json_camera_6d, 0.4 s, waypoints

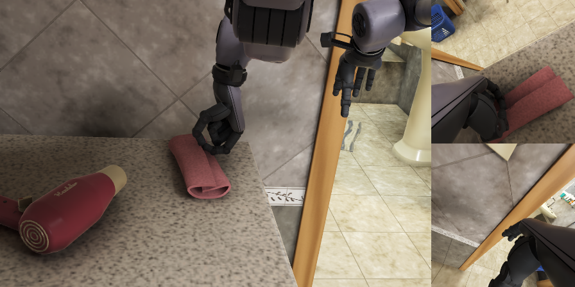R 266 -89 1129, -8 89 44, 14 -43 89, 96, tips 15 -12 123, 26 105 124, 5 106 125, -16 106 122, -40 102 103. L -31 6 1041, -72 68 12, -63 -58 -51, 0, tips 15 -42 108, 21 -53 109, 5 -45 63, -12 -43 56, -28 -40 51. Camera 506, 8 -89 -44
{"right": {"position": [0.266, -0.089, 1.129], "rotation": [-0.987, -0.135, 0.089, 0.140, -0.431, 0.891], "gripper": 0.096, "thumb": [0.015, -0.012, 0.123], "index": [0.026, 0.105, 0.124], "middle": [0.005, 0.106, 0.125], "ring": [-0.016, 0.106, 0.122], "little": [-0.040, 0.102, 0.103]}, "left": {"position": [-0.031, 0.006, 1.041], "rotation": [0.283, 0.445, -0.850, -0.630, -0.582, -0.515], "gripper": 0.000, "thumb": [0.015, -0.042, 0.108], "index": [0.021, -0.053, 0.109], "middle": [0.005, -0.045, 0.063], "ring": [-0.012, -0.043, 0.056], "little": [-0.028, -0.040, 0.051]}}

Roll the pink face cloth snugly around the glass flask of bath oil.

{"right": {"position": [0.266, -0.089, 1.129], "rotation": [-0.987, -0.136, 0.090, 0.140, -0.431, 0.891], "gripper": 0.096, "thumb": [0.015, -0.012, 0.123], "index": [0.026, 0.105, 0.124], "middle": [0.005, 0.106, 0.125], "ring": [-0.016, 0.106, 0.122], "little": [-0.040, 0.102, 0.103]}, "left": {"position": [-0.029, 0.004, 1.041], "rotation": [0.283, 0.445, -0.849, -0.649, -0.563, -0.511], "gripper": 0.009, "thumb": [0.015, -0.028, 0.108], "index": [0.022, -0.064, 0.110], "middle": [0.005, -0.044, 0.073], "ring": [-0.012, -0.040, 0.065], "little": [-0.027, -0.037, 0.058]}}
